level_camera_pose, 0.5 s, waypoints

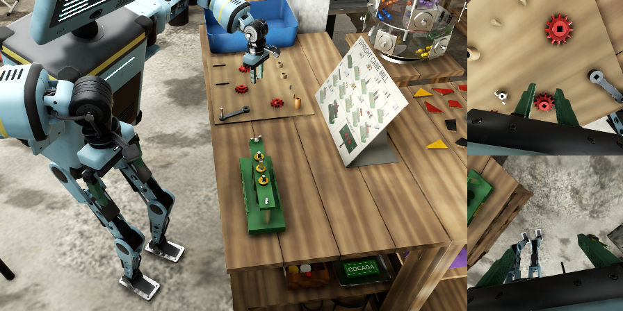R -265 621 555, 0 100 0, -47 0 -88, 110. L 59 919 1362, 2 100 0, -64 1 -77, 33. Base. Camera 1012, -3 71 71, 100 4 0
R434655389500600500453500412110 L515730590502600500436501423033 B500500500

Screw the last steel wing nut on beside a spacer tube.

R434656389500600500453500412110 L516736614501600501491501400033
